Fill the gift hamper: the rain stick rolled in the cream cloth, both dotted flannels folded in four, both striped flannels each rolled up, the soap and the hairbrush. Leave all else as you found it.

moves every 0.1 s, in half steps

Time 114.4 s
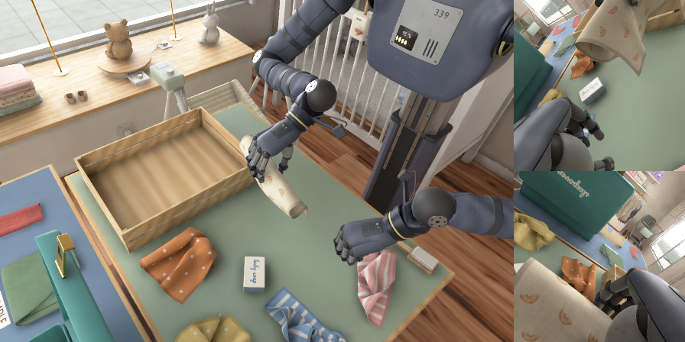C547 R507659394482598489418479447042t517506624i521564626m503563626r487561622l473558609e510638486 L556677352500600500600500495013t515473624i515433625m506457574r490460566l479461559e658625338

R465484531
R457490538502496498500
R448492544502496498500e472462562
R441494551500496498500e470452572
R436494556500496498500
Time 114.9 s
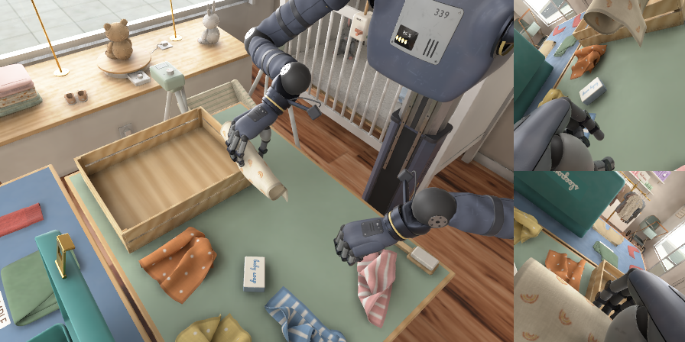C547 R494656405485598489420481443042t517506624i521564626m503563626r487561622l473558609e503630500 L556677352500600500600500495013t515473624i515433625m506457574r490460566l479461559e658625338

R433496560502496498500
R431496562502496498500
R431496562500496500500
R432496558500496500500
R436498554
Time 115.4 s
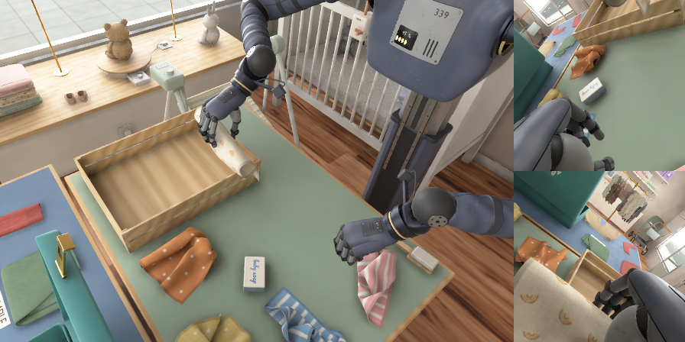C547 R476656421486598490422482440042t517506624i521564626m503563626r487561622l473558609e499614521 L556677352500600500600500495013t515473624i515433625m506457574r490460566l479461559e658625338

R443498549500498500500e496438550
R450500544500498500500
R455504539500498500500
R460514536
R464526533500498500500
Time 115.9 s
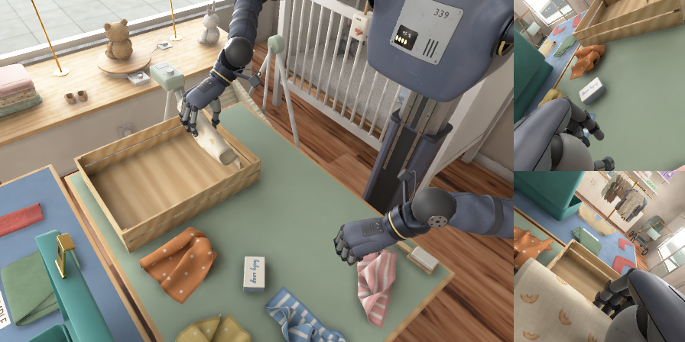C547 R463658432486598489423482439042t517506624i521564626m503563626r487561622l473558609e499601531 L556677352500600500600500495013t515473624i515433625m506457574r490460566l479461559e658625338

R467536531
R471540526
R476538522
R483530515
R488522510
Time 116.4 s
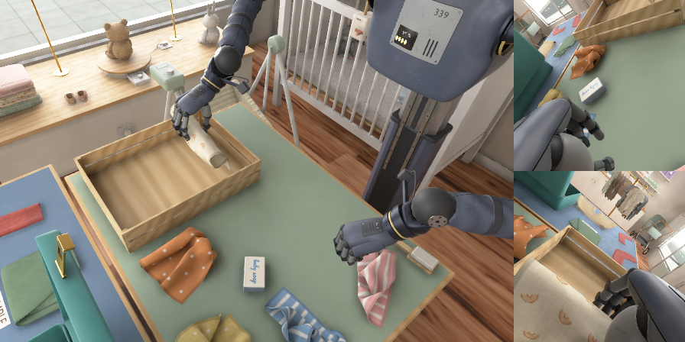C547 R457667438486598489423483438042t517506624i521564626m503563626r487561622l473558609e501600533 L556677352500600500600500495013t515473624i515433625m506457574r490460566l479461559e658625338

R495512505
hold
hold
hold
hold
hold
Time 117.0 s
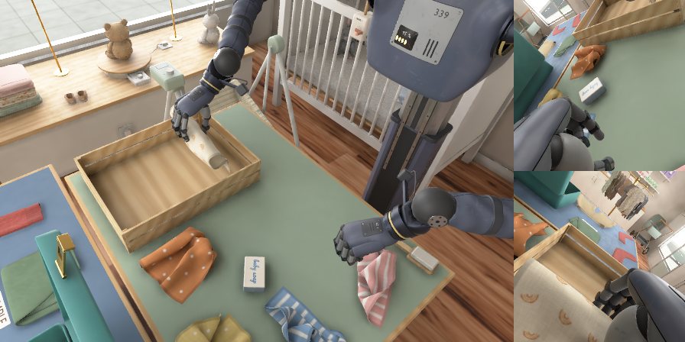C547 R456668438486598489423482439042t517506624i521564626m503563626r487561622l473558609e501601533 L556677352500600500600500495013t515473624i515433625m506457574r490460566l479461559e658625338

R493504495
R484512487
R475520480500500502500
R469524477497500504500
R469528477
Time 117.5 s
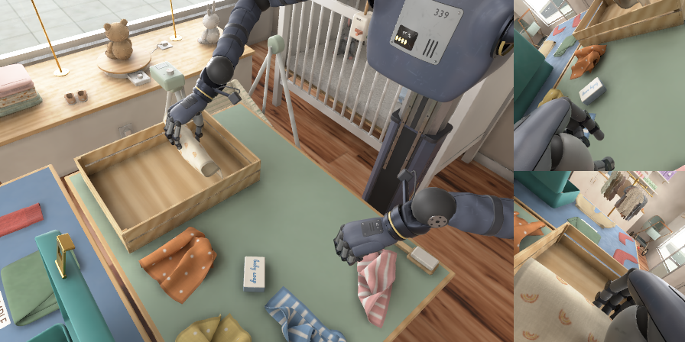C547 R451672434485598488423481439042t517506624i521564626m503563626r487561622l473558609e500606529 L556677352500600500600500495013t515473624i515433625m506457574r490460566l479461559e658625338

R475532482498500502500
R484532487498500502500
R495532495
R504532503
R509530508
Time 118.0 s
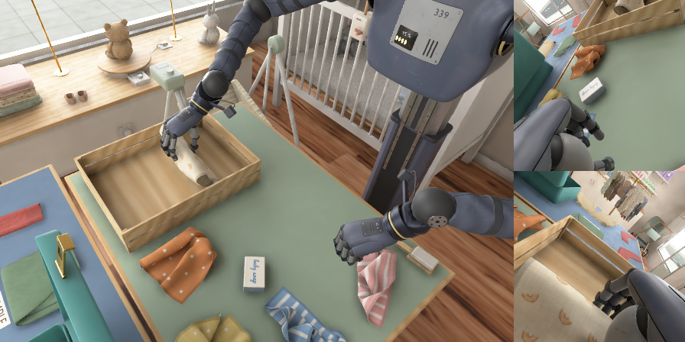C547 R448681432484598487424480439042t517506624i521564626m503563626r487561622l473558609e501613525 L556677352500600500600500495013t515473624i515433625m506457574r490460566l479461559e658625338

R513528510
R514526512
R516522513
R518516513502500500500
R524514516502500498500e502492511
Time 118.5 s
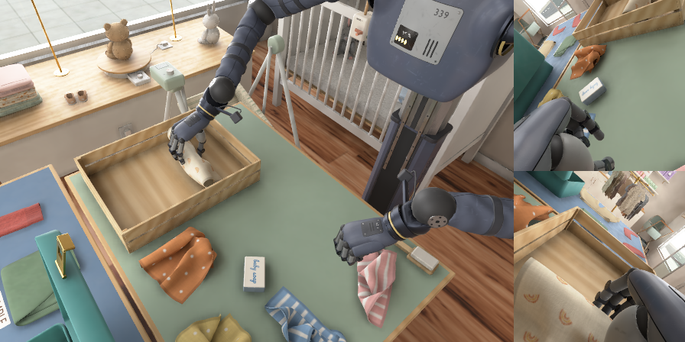C547 R452687435484598488424480439042t517506624i521564626m503563626r487561622l473558609e504616526 L556677352500600500600500495013t515473624i515433625m506457574r490460566l479461559e658625338

R525512520505500495500e500486512
R525510520505500493500
R525510518505500493500
R523510518508500491500
R522510516508500489500
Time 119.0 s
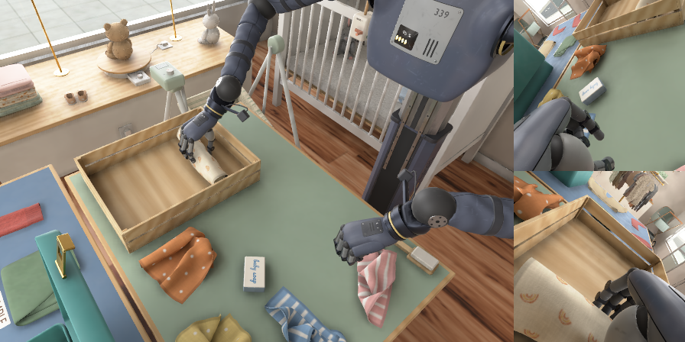C547 R458690440490599492423487438042t517506624i521564626m503563626r487561622l473558609e505613529 L556677352500600500600500495013t515473624i515433625m506457574r490460566l479461559e658625338

R520508515510500486500
R518508513515500482500
R516506511515498480500
R514506510515498480500
R509504510513500484500
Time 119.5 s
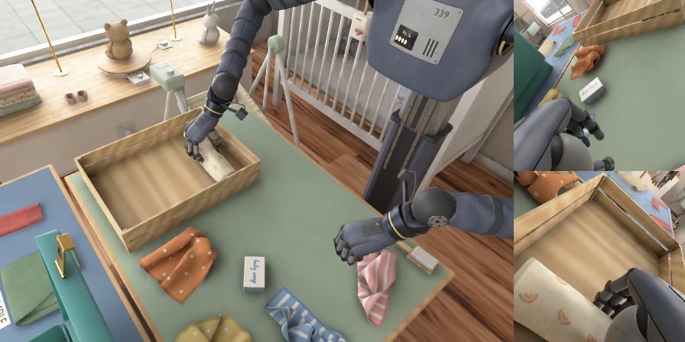C547 R464693444507600506423509437043t517506624i521564626m503563626r487561622l473558609e501610528 L556677352500600500600500495013t515473624i515433625m506457574r490460566l479461559e658625338

R507502507510500487500
hold
R502500500502500498500
hold
hold
hold
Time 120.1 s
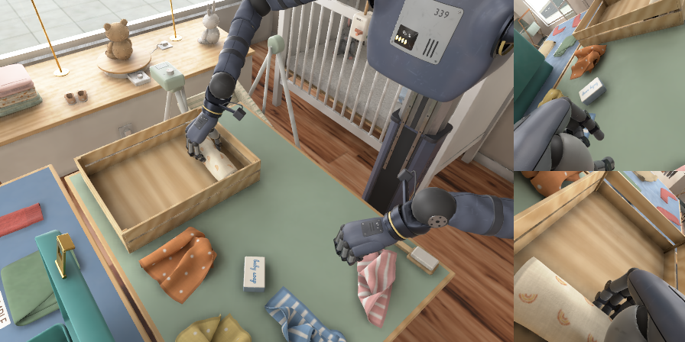C547 R465693445511599509423514438043t517506624i521564626m503563626r487561622l473558609e500609527 L556677352500600500600500495013t515473624i515433625m506457574r490460566l479461559e658625338

R500500500503500496500
R500504500506500491500
R500506500508500489500
R500504500510500489500
R502504500510500487500
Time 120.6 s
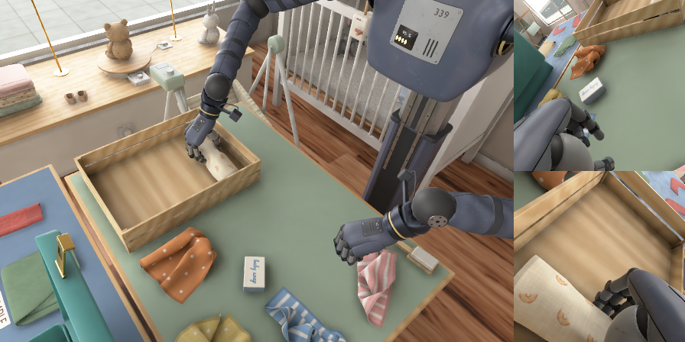C547 R465694445517598514424521439043t517506624i521564626m503563626r487561622l473558609e499610524 L556677352500600500600500495013t515473624i515433625m506457574r490460566l479461559e658625338

R502506500510500487500
R502506500510500487500
R502506500510500489500
R500506500510500489500l500499500
R500506500508500487500m501492497
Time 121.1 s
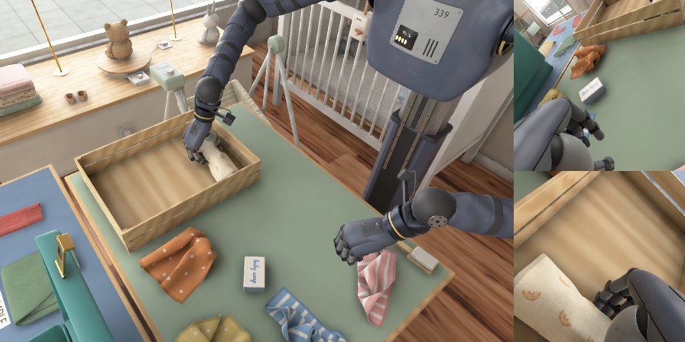C547 R466696446528593523427536442042t517506624i521565626m503563626r487560622l473557609e497612519 L556677352500600500600500495013t515473624i515433625m506457574r490460566l479461559e658625338

R502504500506500491500
Rr500497499
hold
hold
hold
R502504500
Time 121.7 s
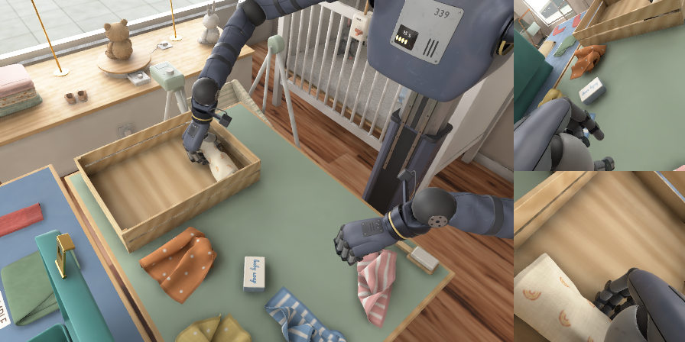C547 R466696446531591525429540443042t517506624i521565626m504563626r487560622l473557609e496613517 L556677352500600500600500495013t515473624i515433625m506457574r490460566l479461559e658625338

hold
R502506500
R500506500
hold
hold
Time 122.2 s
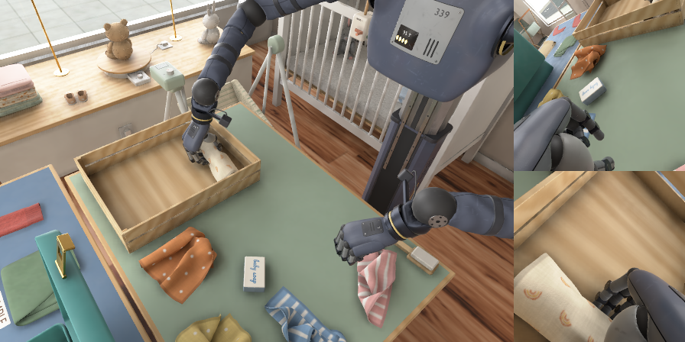C547 R466696446531591525429540443042t517506624i521564626m504563626r487559622l473557609e496613517 L556677352500600500600500495013t515473624i515433625m506457574r490460566l479461559e658625338

hold
R502504500t499522499i499494498m500498499r500503500l499506501
R502502500t499511500i500508500m500512500r500513501l497516503
Rt498502500i500521500m500521500r500526500l499527501
R500500500500500500500t499498500i500521499
